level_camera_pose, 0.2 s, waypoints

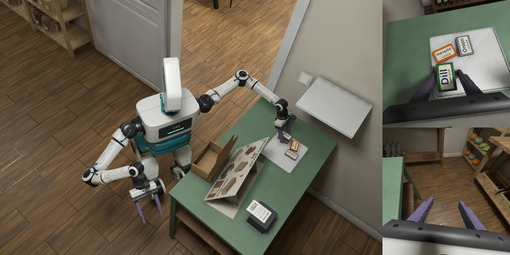R -88 1530 580, 32 71 -63, -89 0 -46, 80. L 729 1641 1178, 32 90 -28, -66 0 -75, 72. Base. Camera 1666, 6 80 60, 100 -7 0
R478882395532571437411500454080 L682910545532590472434500425072 B500500500

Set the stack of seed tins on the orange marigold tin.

L682911545533590472434500424038
